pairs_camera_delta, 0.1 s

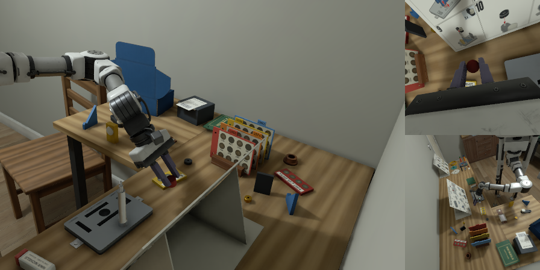R -86 115 866, 48 83 29, -59 54 -60, 27. Base. Camera 606, 9 -88 -48

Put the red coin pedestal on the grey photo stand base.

position x=-56 y=+10 z=-25 rotation rx=-3.9 ry=+3.3 rz=+6.8 grip=-27 | base forward=+0 left=+0 turn_left=+0.0
